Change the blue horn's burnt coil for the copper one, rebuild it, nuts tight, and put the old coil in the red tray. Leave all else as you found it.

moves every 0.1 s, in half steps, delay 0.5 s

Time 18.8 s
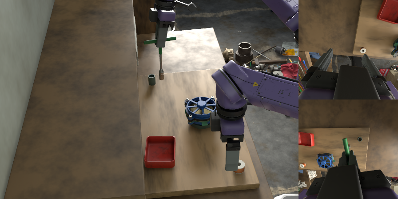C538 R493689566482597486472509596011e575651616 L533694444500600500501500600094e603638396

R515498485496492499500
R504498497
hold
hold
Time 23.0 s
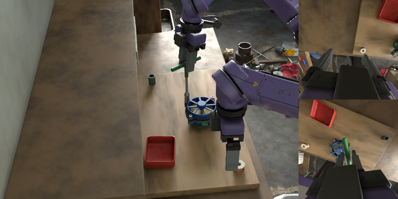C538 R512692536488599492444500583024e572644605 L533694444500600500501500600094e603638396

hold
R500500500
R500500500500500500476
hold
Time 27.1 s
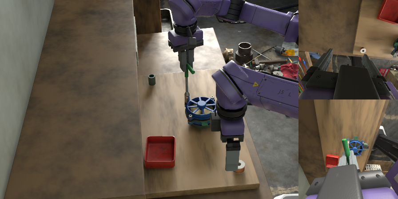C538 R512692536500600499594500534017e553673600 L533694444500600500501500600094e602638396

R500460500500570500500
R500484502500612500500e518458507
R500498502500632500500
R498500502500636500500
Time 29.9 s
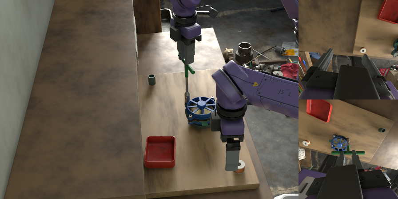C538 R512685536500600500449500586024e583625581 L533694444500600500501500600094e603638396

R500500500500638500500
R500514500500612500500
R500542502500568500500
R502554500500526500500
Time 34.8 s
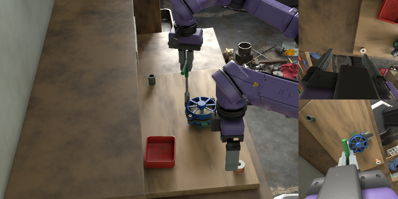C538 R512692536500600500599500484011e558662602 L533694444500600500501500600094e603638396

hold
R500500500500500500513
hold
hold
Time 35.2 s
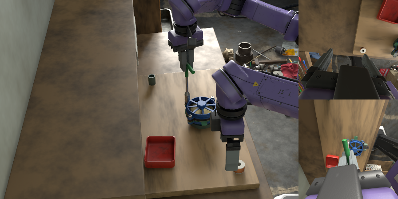C538 R512692536500600500594500534011e555669601 L533694444500600500501500600094e603638396

hold
R500494500
R500470500
R500446500498508500500
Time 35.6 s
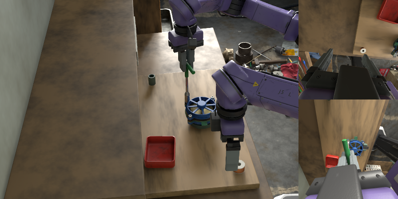C538 R512692536500600500594500534024e555668601 L533694444500600500501500600094e603638396

R500448500500546500500e512452489
R502472500500592500500e518452498
R500492500500624500500e521454502
R498500500500636500500e525452503
R498500500500638500500
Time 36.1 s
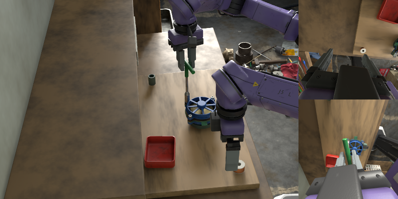C538 R512690536500600500594500534024e555667600 L533694444500600500501500600094e603638396

R500500500500638500500
R502498500500638500500e528452496
R502498500500638500500
R500500500500638500500
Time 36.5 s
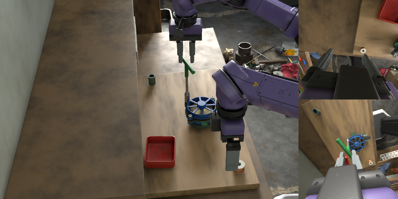C538 R512684536500600500598500481024e558659600 L533694444500600500501500600094e603638396

R500500500500638500500e530454486
R500500500500638500500
R500498500500638500500
R500498500500638500500e532456475
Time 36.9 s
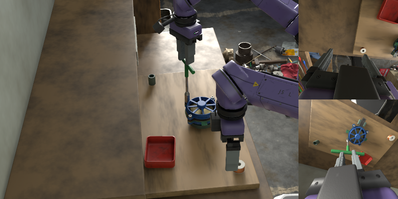C538 R512684536500600500552500414024e563650599 L533694444500600500501500600094e603638396

R500498502500638500500
R500500502502638500500
R500500502502636500500
R500500500502636500500e531462461
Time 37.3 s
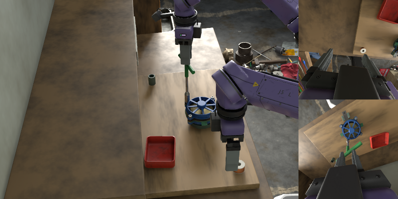C538 R512685536500600500481500402024e568642597 L533694444500600500501500600094e602638396

R500498500500638500500
R500500500500638500500
R500498500500638500500
R500500500500638500500
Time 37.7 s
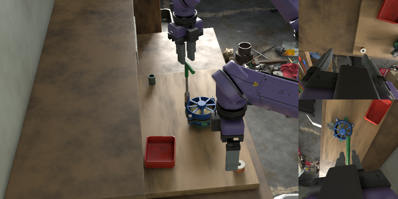C538 R512685536500600500409500458024e574634592 L533694444500600500501500600094e603638396

R500498500500638500500e530476447
R500500500500638500500
R500500500500636500500
R500500500500638500500
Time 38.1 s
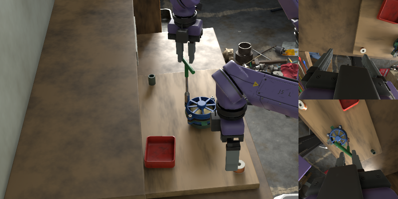C538 R512685536500600500408500539024e580627585 L533694444500600500501500600094e603638396

R500500500500638500500
R500500500500638500500
R500500500500636500500
R500500500500638500500e514500458
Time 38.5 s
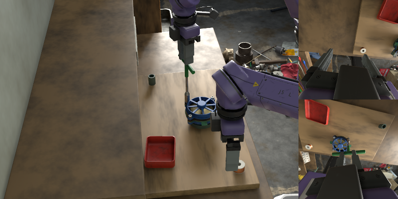C538 R512685536500600500467500595024e586623575 L533694444500600500501500600094e603638396

R500504500500630500500e507500474
R500528500500592500500e496500501
R500552500500546500500e489502508
R500550502
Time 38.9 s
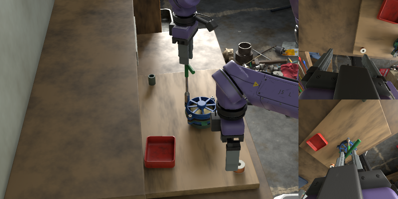C538 R512685536500600500548500587024e591621564 L533694444500600500501500600094e603638396

R500528502
hold
hold
hold
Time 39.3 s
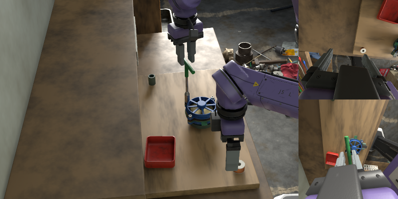C538 R512687536500600500593500536024e592620558 L533694444500600500501500600094e603638396

R500500500500500500476
hold
hold
hold
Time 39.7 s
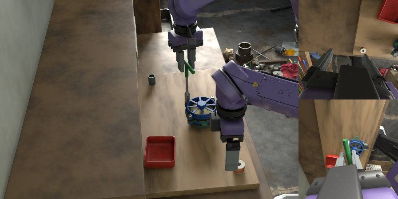C538 R512692536500600500594500534024e591621560 L533694444500600500501500600094e603638396

R500500500500492500500
R500500500500454500500
R500500500500408500500
R500500500500374500500
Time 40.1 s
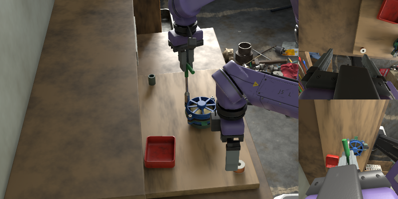C538 R512692536500600500594500534011e591621560 L533694444500600500501500600094e603638396

R500500500500364498500
R500500502500362498500e471514569
R500500500500362498500
R500500500498362500500
R500500500498364498500
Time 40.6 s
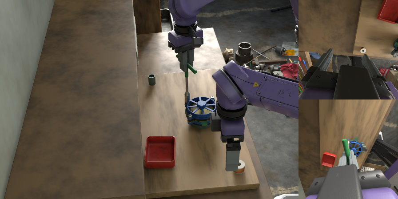C538 R512692536500600500584500555011e590621562 L533694444500600500501500600094e603638396

R500500500498364498500e465528562
R500500500498362500500
R500500500498362500500
R500500500498362500500
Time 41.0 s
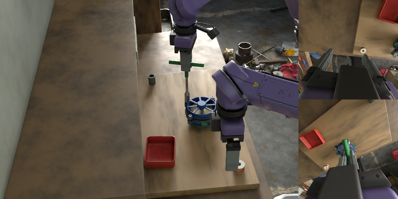C538 R512692536500600501516499599011e586623574 L533694444500600500501500600094e603638396

R500500500500362500500e464542546
R500500500500362500500
R500500500498362500500
R500500500498362498500e468548535
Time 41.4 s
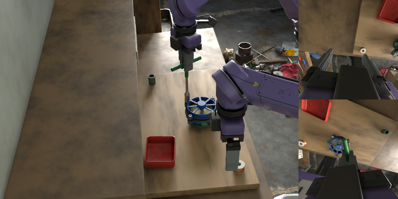C538 R512692536500600501438500578011e580627584 L533694444500600500501500600094e603638396

R500500500498362500500
R500500500500362500500
R500500500500362500500e470548524
R500500498500362500500
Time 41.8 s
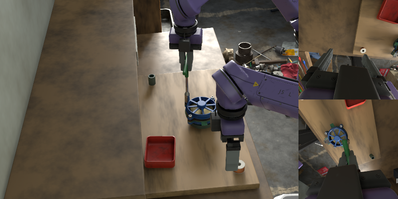C538 R512692536500600501400500506011e574634592 L533694444500600500501500600094e603638396

R500500500498364500500
R500500500498364500500e473550516
R500500500498362500500
R500500500498362500500
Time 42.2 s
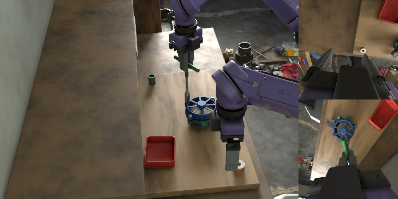C538 R512692536500600501429500430011e569642597 L533694444500600500501500600094e603638396

R500500498500362500500e475552505
R500500498498362500500
R500500498498362500500
R500500500498362500500
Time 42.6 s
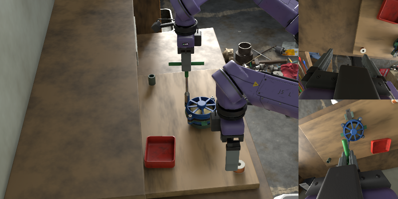C538 R512692536500600500504500400011e564650601 L533694444500600500501500600094e603638396

R502500500498362500500e479552496
R502500500498370500500
R500500498498408500500
hold
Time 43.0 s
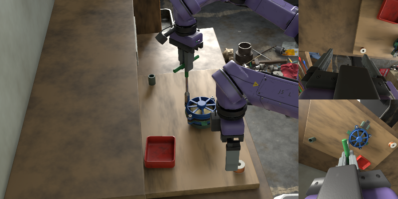C538 R512692536500600501577501437011e559659601 L533694444500600500501500600094e603638396

hold
hold
hold
R500500498500500500513
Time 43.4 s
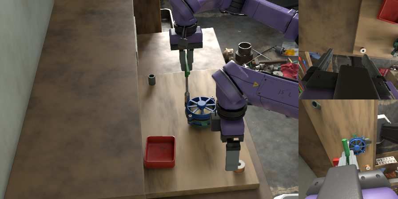C538 R512692536500600500599500514011e556667601 L533694444500600500501500600094e603638396

hold
R500500500
hold
R500496502
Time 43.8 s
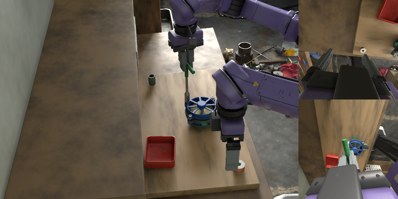C538 R512692536500600500594500534011e555669600 L533694444500600500501500600094e603638396

R502470500
R502446500500508500500
R502448500500546500500
R502472500500592500500e518452500
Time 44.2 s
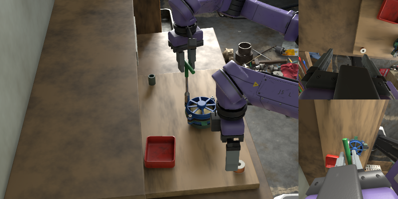C538 R512692536500600500594500534024e555669600 L533694444500600500501500600094e603638396

R500492500500624500500e521456504
R498500502500636500500e524456506
R498500500500638500500
R500500500500638500500
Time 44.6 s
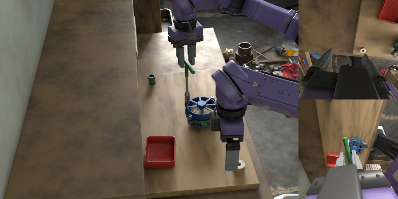C538 R512686536500600500595500532024e556666600 L533694444500600500501500600094e603638396

R502498500500638502500e528452496
R500498500500638502500
R500498500500638500500
R500500500500638500500e530454486
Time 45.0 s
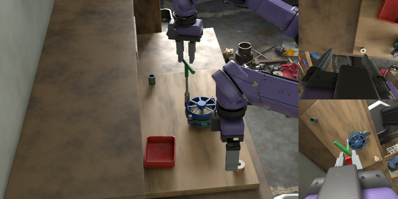C538 R512685536500600500592500461024e559657600 L533694444500600500501500600094e603638396

R500500500500638500500
R500500500500638500500
R500498500500638500500e532456477
R500498502500638500500
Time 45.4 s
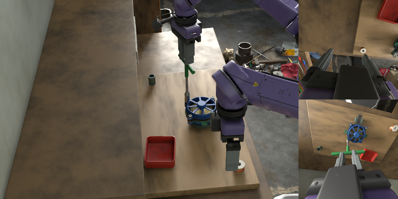C538 R512684536500600500533500406024e564649599 L533694444500600500501500600094e602638396

R500498500500636500500
R500500500500636500500
R500500500500638500500e533460463
R500500500502638500500
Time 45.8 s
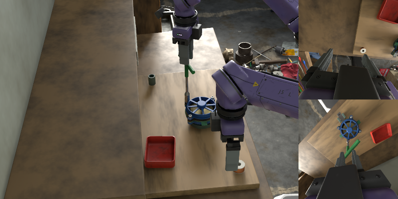C538 R512685536500600500452500413024e570640596 L533694444500600500501500600094e603638396

R500498500500638500500
R500498500500638500500
R502498500500638500500e533472451
R502500500500638500500
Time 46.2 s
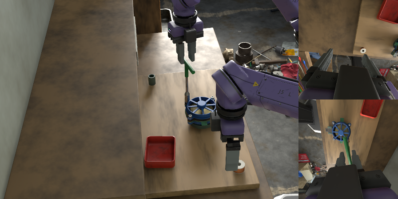C538 R512685536500600500403500477024e575633591 L533694444500600500501500600094e603638396

R500500500500638500500
R500500500500638500500
R500500500500636500500
R500500500500636500500
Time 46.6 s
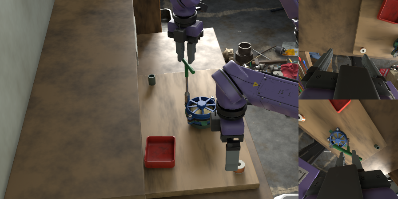C538 R512684536500600500418500557024e582626583 L533694444500600500501500600094e603638396

R500500500500638500500e522492445
R500498502500638500500
R500500500500638500500
R500504500500630500500e511500465
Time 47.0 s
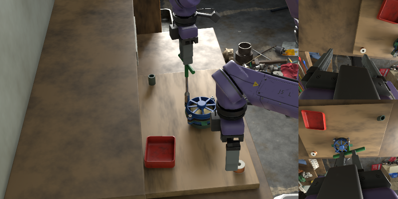C538 R512685536500600500488500599024e587622573 L533694444500600500501500600094e603638396

R500530500500592500500
R500552500e493502504
R500550502e491504508
R500528502
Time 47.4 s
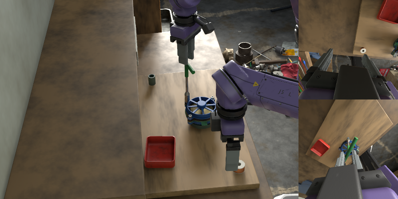C538 R512684536500600500565500576024e591620563 L533694444500600500501500600094e603638396

hold
hold
hold
R500500500500500500476
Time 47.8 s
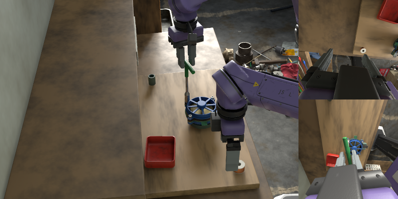C538 R512690536500600500594500534024e592621558 L533694444500600500501500600094e603638396

hold
hold
hold
R500500500500492500500
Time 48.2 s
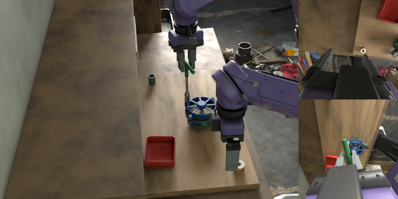C538 R513692536500600500594500534024e592621559 L533694444500600500501500600094e603638396

R500500500500454500500
R500500500500408500500
R500500500500376500500
R500500500498364498500
R500500500498362498500
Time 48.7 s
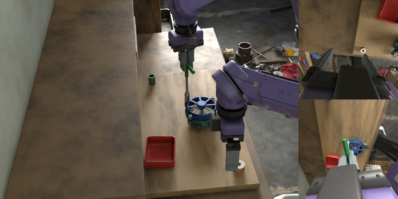C538 R512692536500600500594500534011e592621559 L533694444500600500501500600094e603638396

R500500500498362498500
R500500500498362500500e469520567
R500500500498362500500
R500500500498362498500
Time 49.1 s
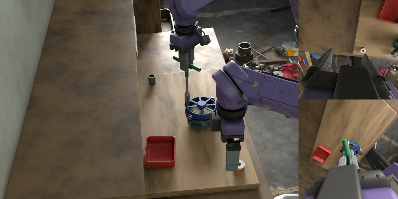C538 R513692536500600501563500577011e590621564 L533694444500600500501500600094e603638396

R500500500498364498500e465532560
R500500500500364498500
R500500500498362500500
R500500500498362500500e465540550
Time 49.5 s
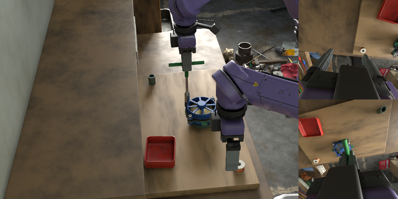C538 R513692536500600501485499599011e585623575 L533694444500600500501500600094e603638396

R500500500498362500500
R500500500500362500500
R500500500500362498500e467546537
R502500500500362500500
